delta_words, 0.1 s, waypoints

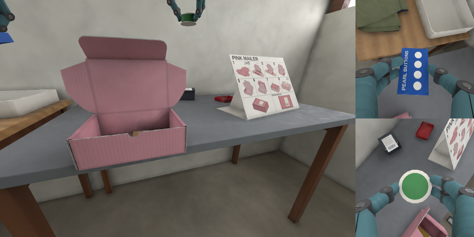R 35 -171 527, 26 83 50, 83 7 -55, 49, tips 0 -33 145, 12 33 147, -12 33 146. L -442 -78 337, -55 81 20, 4 -21 98, 42, tips 0 30 145, 12 -27 146, -12 -32 147. Base. Camera 202, 0 36 93, 100 0 0

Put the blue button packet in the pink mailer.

R right 1 away 1 tipaway 0 close 15t500511497i500492499m500491498 L right 1 away 1 tipaway 0 close 14t500491497i500507498m500511498 B495505505
